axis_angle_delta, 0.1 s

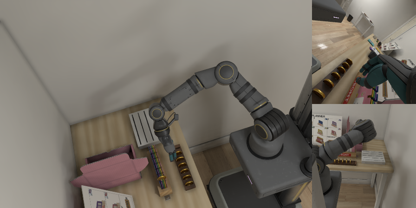R 448 -83 939, 0 7 -100, 0 100 7, 15, tips 13 26 104, 17 53 105, 4 53 105. Base. Camera 544 518 2195, -7 -57 -82, -95 29 -12

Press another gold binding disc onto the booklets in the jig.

position: -3.0 -3.9 -3.9; rotation: -0.12 0.91 -0.41 0.4; gripper: 1.5; thumb: 0.0 0.0 0.0; index: 0.0 0.1 0.0; middle: 0.0 0.0 0.0
base: 0.0 0.0 0.0
